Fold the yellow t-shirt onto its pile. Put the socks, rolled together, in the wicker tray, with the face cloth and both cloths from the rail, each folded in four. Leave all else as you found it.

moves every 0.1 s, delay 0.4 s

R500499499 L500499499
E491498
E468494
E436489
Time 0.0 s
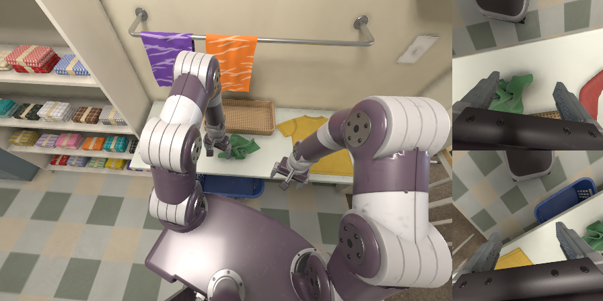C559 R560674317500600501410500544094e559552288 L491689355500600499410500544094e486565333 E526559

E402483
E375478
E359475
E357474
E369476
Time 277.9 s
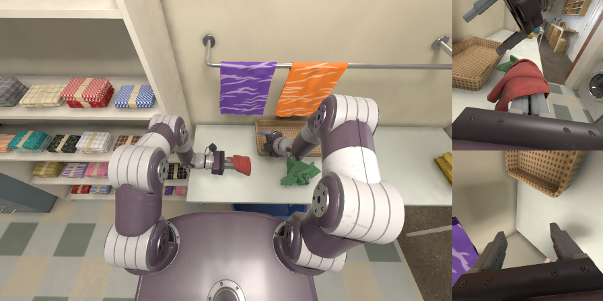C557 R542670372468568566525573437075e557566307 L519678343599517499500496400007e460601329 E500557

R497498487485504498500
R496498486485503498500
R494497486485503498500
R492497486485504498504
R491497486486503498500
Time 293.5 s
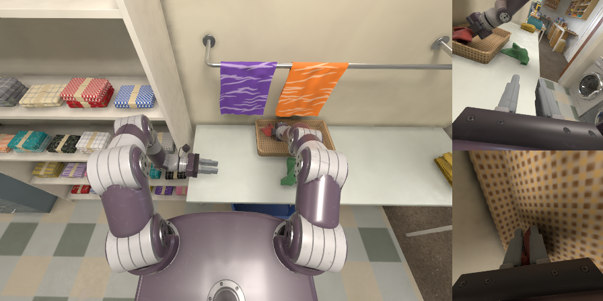C557 R573710419500571570499570429013e563619330 L492680341598521500503483401030e438600327 E500557

hold
hold
hold
hold
hold
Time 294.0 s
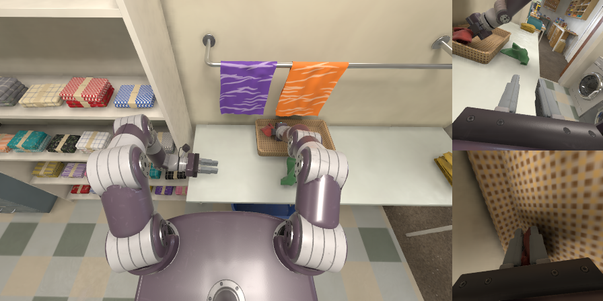C557 R573710419501571570499570429013e563620330 L492680341598521500503483401030e438600327 E500557

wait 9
R500500501
R500502503
R500503503
R500503503
R499503503
R499503503
R500501502
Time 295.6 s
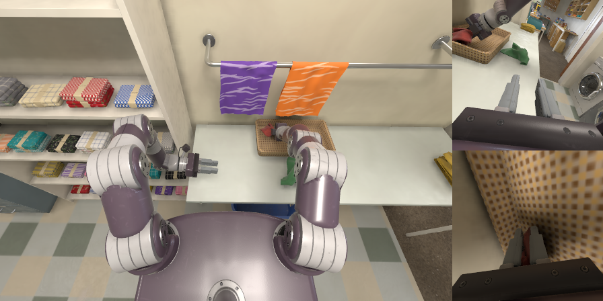C557 R573711420500571570499570429013e563620331 L492680341598521500503483401030e438600327 E500557

hold
hold
R500498499501500500510
R500497497501500500509
R500496496500500500509
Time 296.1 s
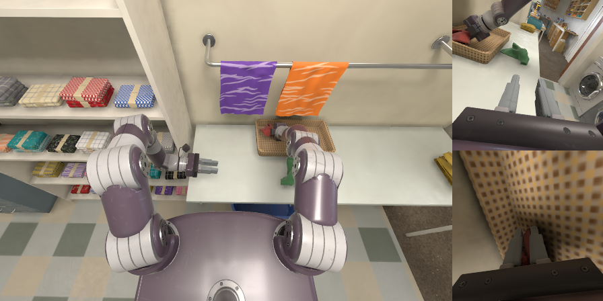C557 R573713422500571570499570429013e563623332 L492680341598521500503483401030e438600327 E500557

R500495495
R499495495500500500510
R499494495
R499495495500500500510
R500494496
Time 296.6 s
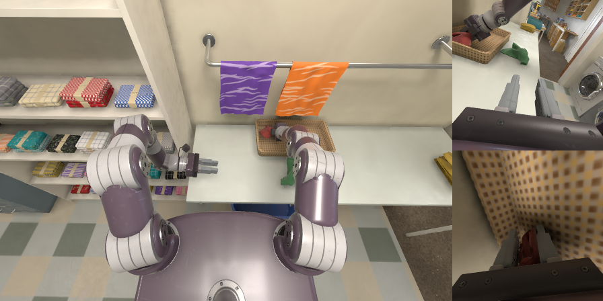C557 R573712421500571570499570429032e563623331 L492680341598521500503483401030e438600327 E500557

R500495495500500500506
R500496494
R501497494
R506497496
R512498497
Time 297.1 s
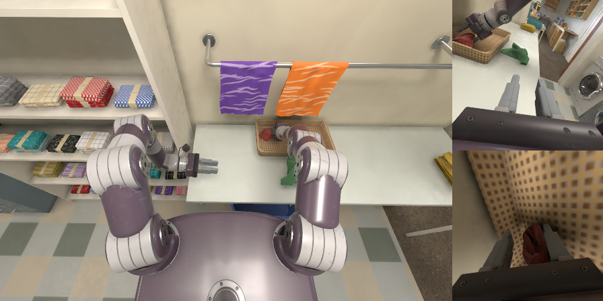C557 R573710419501571571499571429058e563620330 L492680341598521500503483401030e438600327 E500557

R515498497
R515498496
R513498495
R511497495
R510495494500500499500
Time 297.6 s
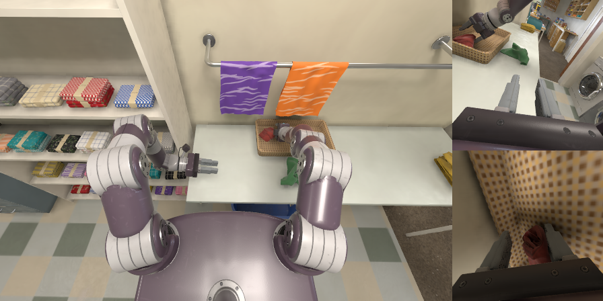C557 R577709417501571571499571429058e565618329 L492680341598521500503483401030e438600327 E500557

R510492493499500498500
R508487491499501498500
R508482490499501498500
R507479488499501498500
R505478488499501498500
